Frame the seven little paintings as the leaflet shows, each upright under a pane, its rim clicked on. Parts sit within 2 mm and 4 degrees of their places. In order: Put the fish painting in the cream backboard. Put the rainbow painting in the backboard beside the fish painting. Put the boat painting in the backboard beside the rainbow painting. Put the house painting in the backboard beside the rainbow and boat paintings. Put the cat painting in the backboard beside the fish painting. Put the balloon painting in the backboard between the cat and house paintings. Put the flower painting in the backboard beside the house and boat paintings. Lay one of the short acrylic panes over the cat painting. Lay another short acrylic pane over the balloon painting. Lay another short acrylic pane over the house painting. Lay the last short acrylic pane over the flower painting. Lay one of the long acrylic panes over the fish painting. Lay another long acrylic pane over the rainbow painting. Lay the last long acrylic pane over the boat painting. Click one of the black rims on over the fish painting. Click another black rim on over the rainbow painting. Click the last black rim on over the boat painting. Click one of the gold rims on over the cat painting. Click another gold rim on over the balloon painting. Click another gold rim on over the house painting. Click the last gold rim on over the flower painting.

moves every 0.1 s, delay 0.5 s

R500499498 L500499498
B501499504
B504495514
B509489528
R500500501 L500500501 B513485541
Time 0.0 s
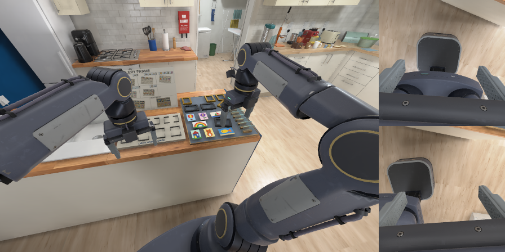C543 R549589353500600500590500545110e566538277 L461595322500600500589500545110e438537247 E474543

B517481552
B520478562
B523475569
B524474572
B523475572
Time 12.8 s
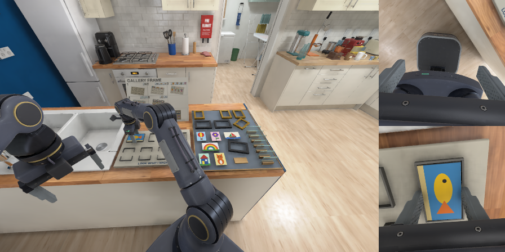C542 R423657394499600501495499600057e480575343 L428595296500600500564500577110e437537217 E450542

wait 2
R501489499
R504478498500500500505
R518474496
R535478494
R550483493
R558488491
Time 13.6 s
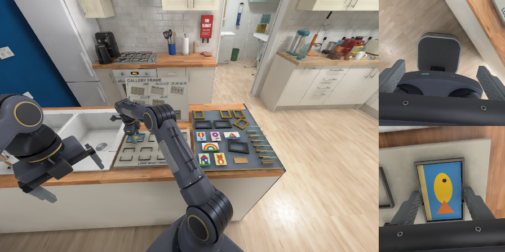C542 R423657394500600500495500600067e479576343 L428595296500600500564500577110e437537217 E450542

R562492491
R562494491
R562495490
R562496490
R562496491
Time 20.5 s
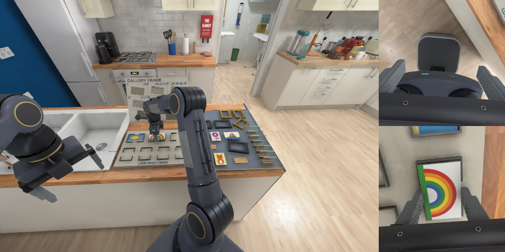C542 R455655395495600507495493600057e503557339 L428595296500600500564500577110e437537218 E450542

hold
hold
hold
hold
hold
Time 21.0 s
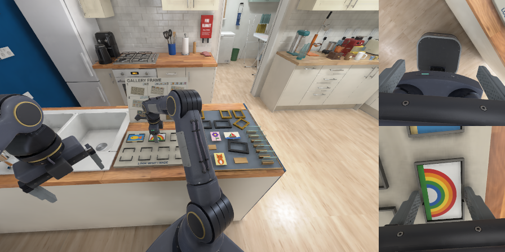C542 R455657395500600500494500600067e500561342 L428595296500600500564500577110e437537218 E450542

R501488499
R504478499500500500505
R519475499
R537479500
R552483502
R560488502
R564492502
R563494502500501500500
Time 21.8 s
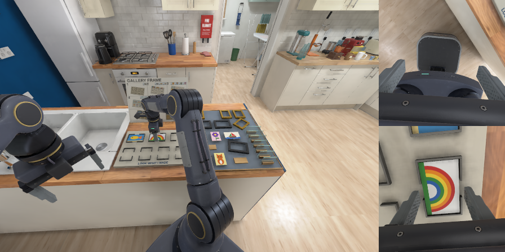C542 R457651396500600501494499600068e504558340 L428595296500600500564500577110e437537217 E450542

R563495502
R564496502
R565497502
R564497502
R563498502
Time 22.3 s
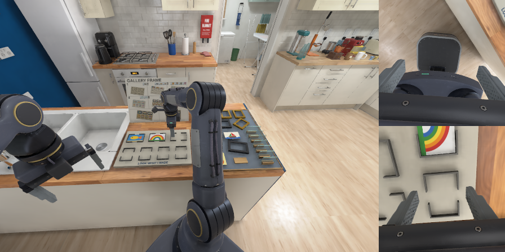C542 R484645397500600501495499600072e518552335 L428595296500600500564500577110e437537218 E450542

R564499502
R564500502500501499500
R562500502
R560501502
R555502501
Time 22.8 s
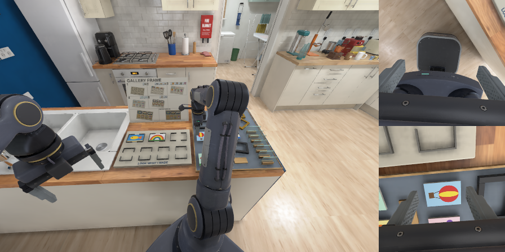C542 R518643399499600501495499600072e530549330 L428595296500600500564500577110e437537218 E450542

R547503501
R536504501
R525505500
R515506499
R507503499
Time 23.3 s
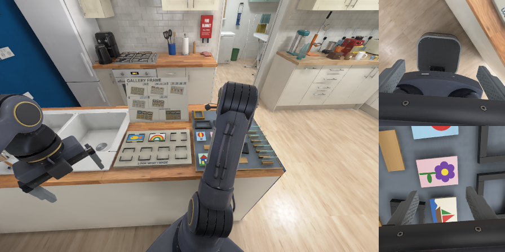C542 R552644401500600500496500600072e537552332 L428595296500600500564500577110e437537218 E450542

hold
hold
hold
hold
R499499499
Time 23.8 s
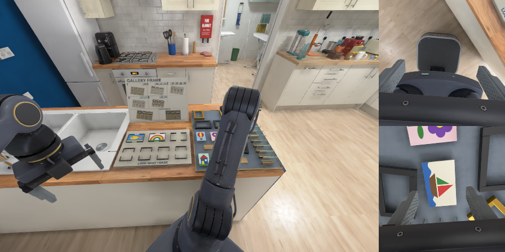C542 R570646403500600500496500600072e542556336 L428595296500600500564500577110e437537218 E450542

hold
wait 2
R500506497500500500494
R501512497
R501516497500499500500
R501517497
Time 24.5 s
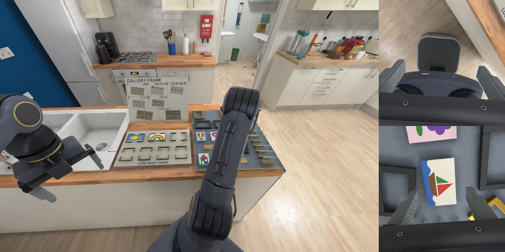C542 R571647403500600500496500600072e542557336 L428595296500600500564500577110e437537218 E450542

R501516498
R500513498
R500508499
R500504499500500500484
hold
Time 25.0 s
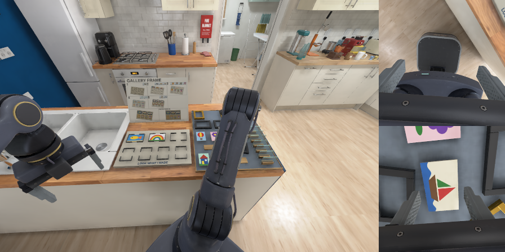C542 R571653402500600500495500600066e543558337 L428595296500600500564500577110e437537218 E450542

hold
hold
hold
hold
R500497498501500500491
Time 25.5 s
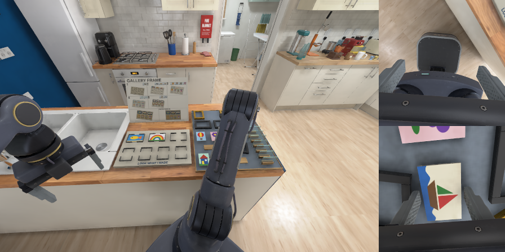C542 R571658402500600500495500600066e543560340 L428595296500600500564500577110e437537218 E450542

R498490498
R493483498
R479478498500500501500
R465478497501500501500
R452480497501500501500
R443484496501500501500
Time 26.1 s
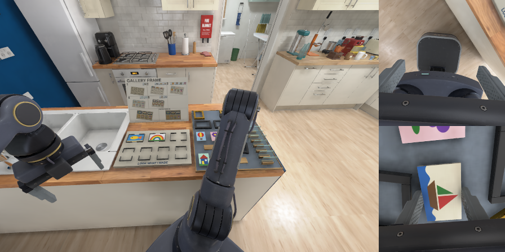C542 R570657402500600501495499600057e543559339 L428595296500600500564500577110e437537218 E450542

R438488496502500502500
R438491496502500502500
R437494496502500502500
R438496496
R437498496502499501500
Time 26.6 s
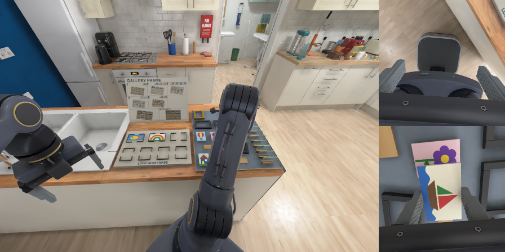C542 R553647401499600502496498600057e539553333 L428595296500600500564500577110e437537218 E450542

R438501496502499502500
R442503496502500502500
R448506497
R456509497501500501500
R469511498501500501500
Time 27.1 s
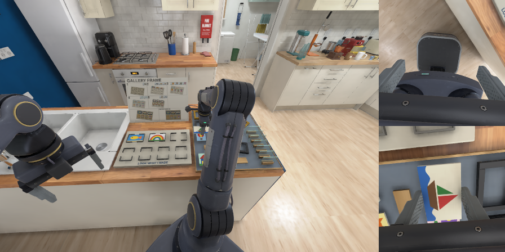C542 R515644399497600506495494600057e530548328 L428595296500600500564500577110e437537218 E450542

R482512498
R492512498
R497507498
hold
hold
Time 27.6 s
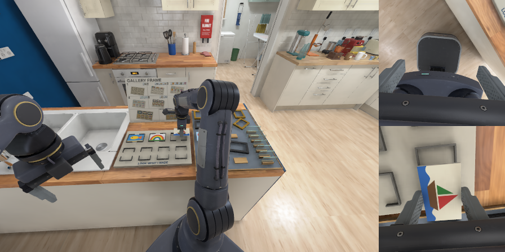C542 R489649398495600508495492600057e522550332 L428595296500600500564500577110e437537218 E450542

hold
R501501499
R501503500
R500504499
R500503499501500500500
R501502497
